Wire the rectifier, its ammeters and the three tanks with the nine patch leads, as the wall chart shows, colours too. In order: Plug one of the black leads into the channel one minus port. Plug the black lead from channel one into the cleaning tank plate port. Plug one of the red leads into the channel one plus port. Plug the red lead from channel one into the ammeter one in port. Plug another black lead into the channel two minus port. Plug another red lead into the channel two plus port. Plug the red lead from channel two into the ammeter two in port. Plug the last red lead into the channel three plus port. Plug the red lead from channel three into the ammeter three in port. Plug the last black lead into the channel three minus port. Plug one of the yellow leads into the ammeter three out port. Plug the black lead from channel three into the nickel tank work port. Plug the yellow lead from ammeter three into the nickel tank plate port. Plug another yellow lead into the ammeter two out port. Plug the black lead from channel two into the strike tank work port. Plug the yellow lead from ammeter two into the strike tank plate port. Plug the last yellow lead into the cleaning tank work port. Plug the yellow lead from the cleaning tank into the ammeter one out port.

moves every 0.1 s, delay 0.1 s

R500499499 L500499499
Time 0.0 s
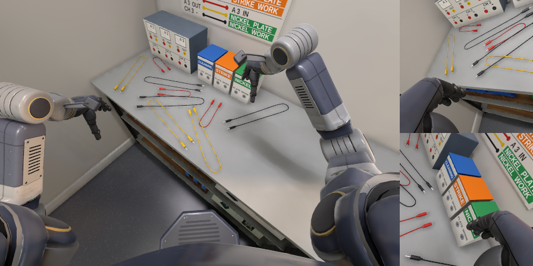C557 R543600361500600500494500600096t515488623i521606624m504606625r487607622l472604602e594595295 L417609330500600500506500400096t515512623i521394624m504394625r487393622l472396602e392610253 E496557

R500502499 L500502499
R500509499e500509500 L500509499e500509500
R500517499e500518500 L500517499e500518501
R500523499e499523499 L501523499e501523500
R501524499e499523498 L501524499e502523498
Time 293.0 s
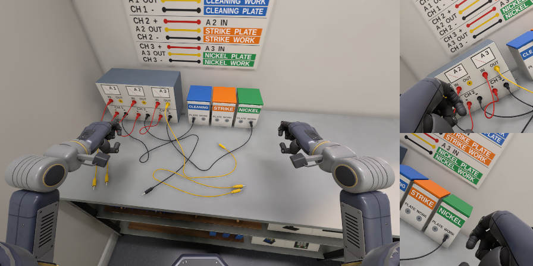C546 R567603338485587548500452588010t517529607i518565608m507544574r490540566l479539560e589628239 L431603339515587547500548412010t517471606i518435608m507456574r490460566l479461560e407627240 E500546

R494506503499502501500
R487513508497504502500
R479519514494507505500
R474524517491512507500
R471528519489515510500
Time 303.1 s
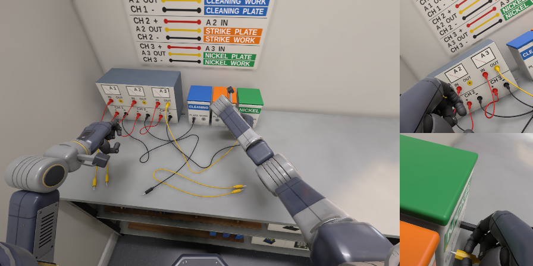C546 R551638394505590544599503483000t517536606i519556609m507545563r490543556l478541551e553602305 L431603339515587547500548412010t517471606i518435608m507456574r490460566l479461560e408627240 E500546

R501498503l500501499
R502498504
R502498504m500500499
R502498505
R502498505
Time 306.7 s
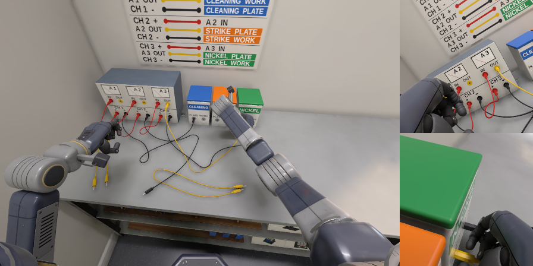C546 R551638395504589546599504484009t517530607i518564608m507544568r490542559l478541553e553602305 L431603339515587547500548412010t517471606i518435608m507456574r490460566l479461560e408627240 E500546

Rm500499504r500500502l501499504
Rm500500502
Rm500500501r500500502l500500501
Rr500500502
Rt500498500i500502500
R500494492 L508502497500502500500
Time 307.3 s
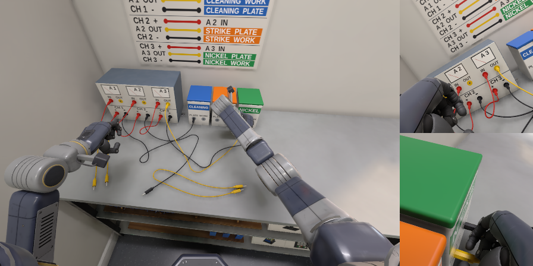C546 R551638395504589546599504484008t517531607i518563608m506544574r490541565l478540559e553602305 L431603339515587547500548412010t517471606i518435608m507456574r490460566l479461560e408627240 E500546

R500487484r500499501 L518506496499504500500
R500482477499496499500 L530510494497508501500
R499479471498490497500 L540514492495514502500
R501479467496483495500 L547517491494519503500e493496510
R502480466495476492500 L551519491493522503500e487492516
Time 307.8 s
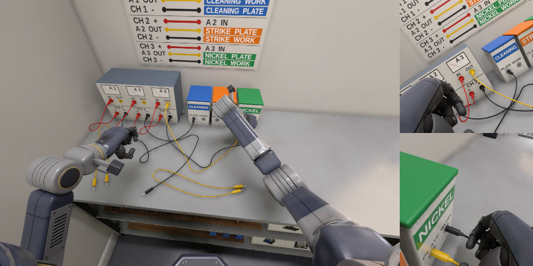C546 R550630384502590544600500495011t517529607i518565608m506544574r490540566l479540559e559608300 L446608336521590539484543411010t517471606i518435608m507456574r490460566l479461560e410629241 E500546

R504482468496473491500 L552519491492524504500e484489524
R506484470497472490500 L551518492492526505500
R508485473498472490500e529512475 L550518492493527506500
R509485475499473490500e528510474 L549518492494526507500
R510485476500474490500e525510471 L549517491495526507500
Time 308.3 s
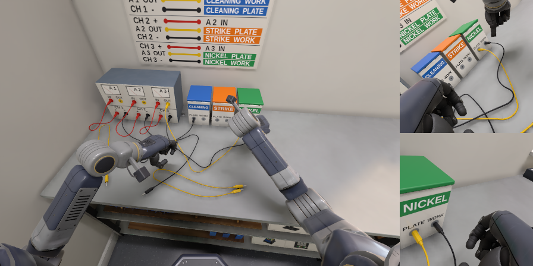C546 R553620367497592538587484546011t517529607i518565608m506544574r490540566l479540559e574617287 L475619330524596514439526425010t517471606i518435608m507456574r490460566l479461560e403622255 E500546

R511485477501473490500e523509469 L549517491495527507500
R512484478502473490500 L551517492496526508500
R512483478503474491500 L552518492498526508500
R512482478504474491500 L551518491499524508500
R512481477506474491500e515505461 L549517491499521507500
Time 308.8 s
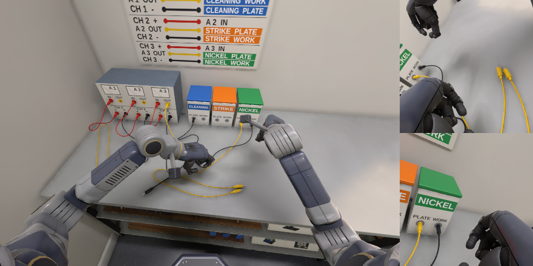C546 R559611355495592540550468581011t517529607i518565608m506544574r490540566l479540559e586623268 L502630325511599497407509463010t517471606i518435608m507456574r490460566l479461560e407612282 E500546

R512481476506475493500e514503460 L542515492500517505500
R512482476506477494500e511501463 L535513493500513504500
R511485477506480495500 L526510495500508502500
R510490479505485497500 L517507497501504501500
R508496483503490498500 L509504498501502500500
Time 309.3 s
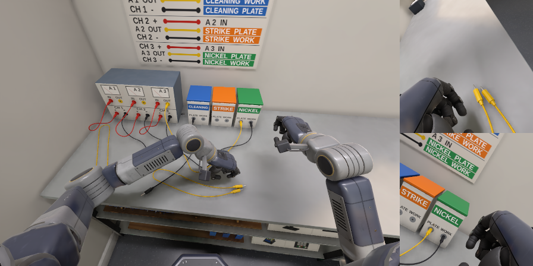C546 R565602343487588547508454588011t517529607i518565608m506544574r490540566l479540559e592625247 L521637322500600495401500488010t517471606i518435608m507456574r490460566l479461560e424606298 E500546

R505502487501494499500
R502502493
R500500497
R500500499500500500500
hold
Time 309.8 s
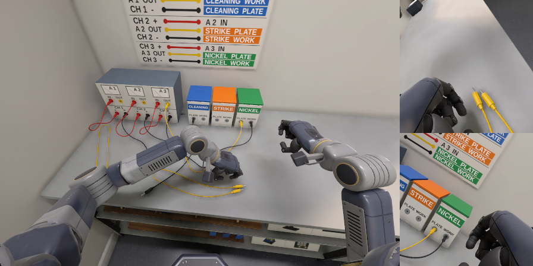C546 R567602338485587547500452588011t517529607i518565608m506544574r490540566l479540559e590627240 L523638321500600495401500489010t517471606i518435608m507456574r490460566l479461560e426606299 E500546

hold
hold
hold
R499499499
R498499499
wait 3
L500501495t500495500i500505500
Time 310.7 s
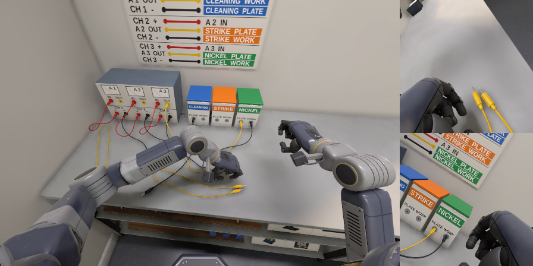C546 R567602339485587547500452588011t517529607i518565608m506544574r490540566l479540559e590627240 L523638321500600495401500489010t517471606i518435608m507456574r490460566l479461560e426606299 E500546

L500503490
L500506486i500505500e497503496
L500508484i501506500
L499510487t500499500i501506500
L499510492499500500500t500499500i501506500
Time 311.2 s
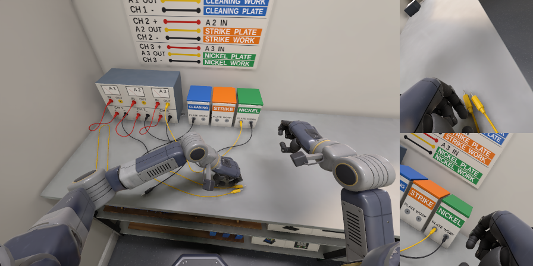C546 R567603339485587547500452588011t517529607i518565608m506544574r490540566l479540559e590627239 L523641316500600495401500489003t517466606i518441608m507456574r490460566l479461560e425608297 E500546

L500509495t500498500i500506499
L500507497t500497500i500504499
Lt500496500
Lt500496500
L499500499t500496500i500501500
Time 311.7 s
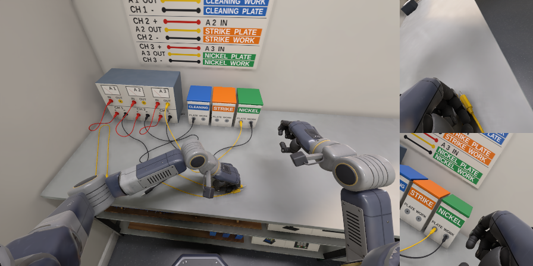C546 R567603339485587547501452588011t517529607i518565608m506544574r490540566l479540559e590627239 L523645314500600495401500489000t517463607i519448608m507456574r490460566l479461560e425611295 E500546

Lt500496500
Lt500499499
L499501500t501498498i501503498m500500498r500500499l500500499
L499503500501500500500m500500497r500500497l501500497
L499504499m500500497
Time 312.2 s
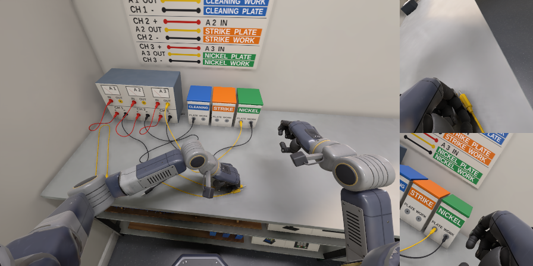C546 R567603339485587547501452588011t517529607i518565608m506544574r490540566l479540559e590627240 L523646314500600495401500489000t517460606i519449608m507456573r490460565l478461559e425611295 E500546

L499504499i500503499m500500497r500500497
L499504499m500500497r500499498l500499498
L500503499r500499498
L500502500m500500498
Ll500500499
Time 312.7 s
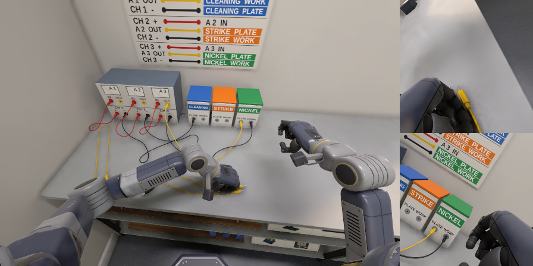C546 R567603339485587547501452588011t517529607i518565608m506544574r490540566l479540559e590627240 L523648314500600495401500489000t518461606i519449608m507456569r490459561l479460556e424612294 E500546

L499500499
hold
Lt500498499i500501499
hold
hold
L502500500
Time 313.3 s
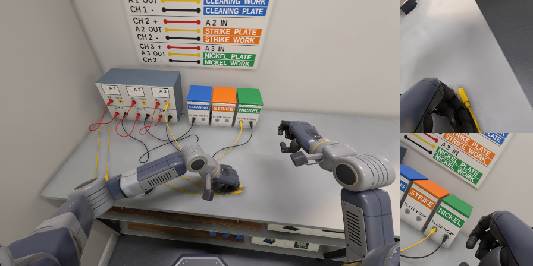C546 R567603339485587547501452588011t517529607i518565608m506544574r490540566l479540559e590627240 L523649314500600495401500489000t518461606i519449608m507456568r490459561l479460555e424612293 E500546

L505500500
L508499500
L511499501
L514500502
L516499503
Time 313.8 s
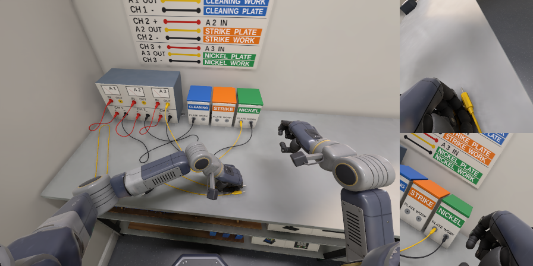C546 R567603339485587547501452588011t517529607i518565608m506544574r490540566l479540559e590627240 L527649315500600495401500489000t517461606i519449607m507456568r490459561l479460555e428611295 E500546

L516499507
L514499512t501496498i501503498
L508499516t501494497i501505497m500500498r500499498l500499498
L502500518m500500497r500500497e505492507
L499500517t501494497i501506497r500499497
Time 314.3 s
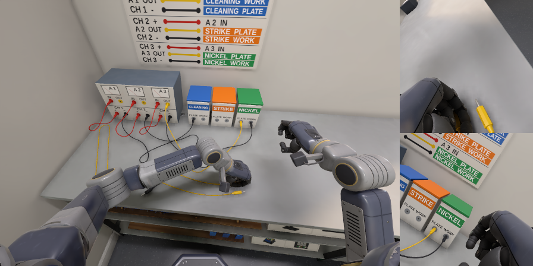C546 R567603339485587547501452588011t517529607i518565608m506544574r490540566l479540559e590627239 L535649320500600495401499489000t518460606i520449607m507456568r490459561l478460555e435609300 E500546

L498499514m500500497r500499497l500499498
L498499511m500499498
L499499507t501495498i501504498m500499498l500499498
L499496502
L499493499t500494497i500505497r499499499
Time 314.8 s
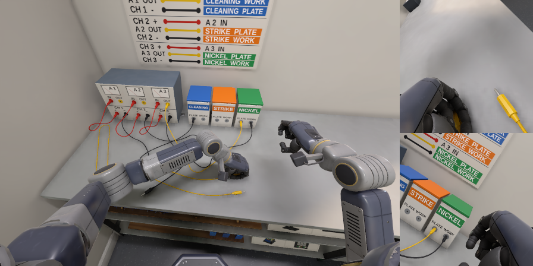C546 R567603339485587547501452588011t517529607i518565608m506544574r490540566l479540559e590627239 L534649328500600495401500489000t518460606i520450607m507455564r490457557l478458551e437606302 E500546

L499489497t501494497
L500486495
L500484495
L499484496
L499487496
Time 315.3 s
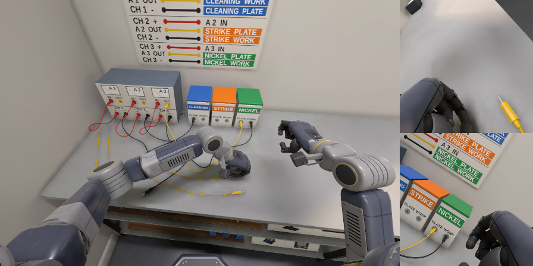C546 R567603339485587547501452588011t517529607i518565608m506544574r490540566l479540559e590627239 L535643326500600495401500489000t517460606i519450607m507455563r490457556l478458551e436604303 E500546

L499492497t500498499i500502499m500500499
L499496498i500501499m500500501r500501501l501501501
Lt500499499m500501503r500501503l501501502
L499499499m500501504r500501503l501501503
Lr500501503l501501503
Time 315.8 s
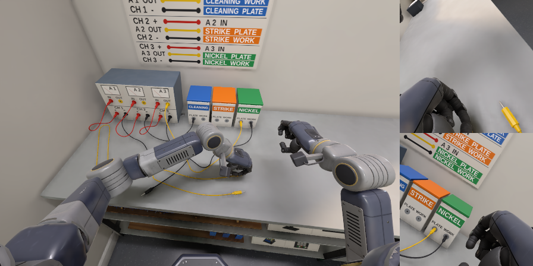C546 R567603339485587547501452588011t517529607i518565608m506544574r490540566l479540559e590627239 L534639325500600495401500489000t517460606i519449608m507455564r490458557l478459552e436603304 E500546

Li501501499m500500502
L497497500499496500500t501502500i500497500m499500502r500500502
L494496501498492499500t500507500i499490500m499500505r500501504l500501504
L494496501496485499500t500511501i498486501m499500506r500501505e492502498
L495495500494479498500m500500506l500501504e493503497
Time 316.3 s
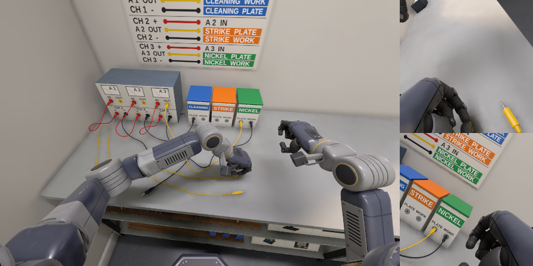C546 R567603339485587547501452588011t517529607i518565608m506544574r490540566l479540559e590627239 L533638326501600494401500483000t518462606i519446607m506456569r490459561l479460555e435604303 E500546

L496495500494476498500t500506500m500500502e493506494
L496496500494474497500t500502500m500500501r500500502e495509492
L496496500494473496500e496511491
L495496500494473495500m500500501
L495495500494473495500
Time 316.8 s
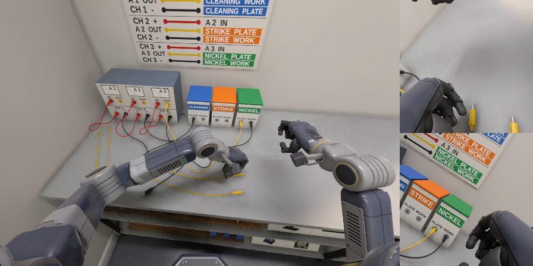C546 R567603339485587547501452588011t517529607i518565608m506544574r490540566l479540559e590627239 L532636326511598485419500441011t517472607i518434608m506456574r490460566l478461559e432607300 E500546

L496495499495473494500i500501500
L496496499496473494500t500499500
L495496500496473494500e504513489
L494497500497474493500e504513489
L493499500498474493500e506514486
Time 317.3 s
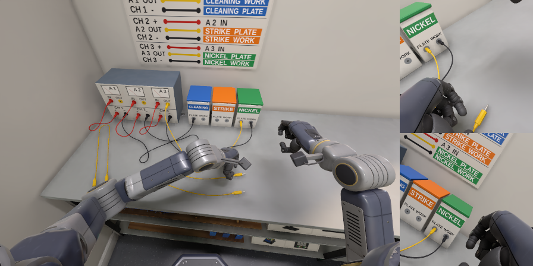C546 R567603339485587547501452588011t517529607i518565608m506544574r490540566l479540559e590627240 L530633327531594486460500408010t517471607i518435608m506456574r490460566l479461559e432616293 E500546

L493502500499474493500i500500499e508514485
L494504500499475493500
L495506499500479494500
L495508499500483496500
L496510500500489497500
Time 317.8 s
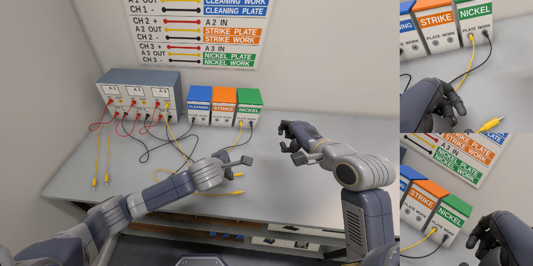C546 R567602339485587547501452588011t517529607i518565608m506544574r490540566l479540559e590627240 L528634328546589503506500400010t517471607i518435608m506456574r490460566l479461559e436623284 E500546

L497510500501494498500
L498506500501497500500
L499502499500499500500
L499499499
hold
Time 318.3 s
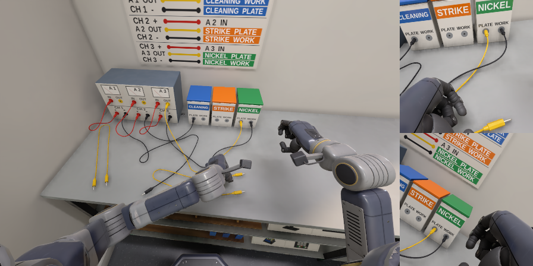C546 R567602339485587547501452588011t517529607i518565608m506544574r490540566l479540559e590627240 L527638328548587509518500402010t517471607i518435608m506456574r490460566l479461559e437626280 E500546

hold
hold
L507504501
L514509502
L518512503e511495510
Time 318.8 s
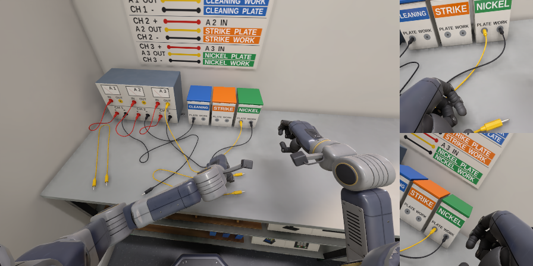C546 R567602339485587547501452588011t517529607i518565608m506544574r490540566l479540559e590627240 L529639329548587508518500402010t517471607i518435608m506456574r490460566l479461559e438626281 E500546

L518515503e511495509
L515515502500500500500
L510512501
L505509500
L502507500
